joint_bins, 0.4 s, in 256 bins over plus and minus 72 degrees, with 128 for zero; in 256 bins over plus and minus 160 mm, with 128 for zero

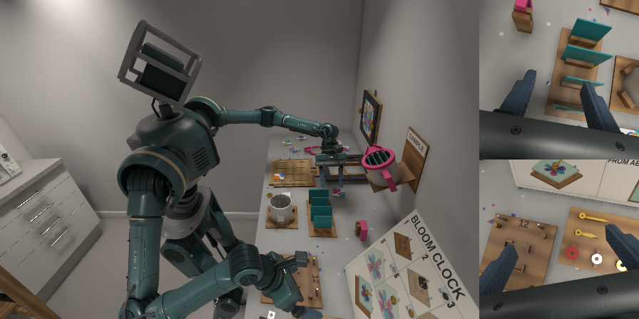R joints -2 45 14 123 -122 85 -8, 432 -342 162, 53 24 -82, 42 -91 0, 110. L joints 69 33 -75 71 -78 68 -60, 559 99 134, 1 -57 -82, -100 0 0, 56. Torso joints 487. Base. Camera 429 -665 751, -23 82 -52, 97 17 -16

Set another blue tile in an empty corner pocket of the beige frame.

128 128 128 128 128 128 128 255 131 126 127 119 128 136 119 149 128 128 128 128
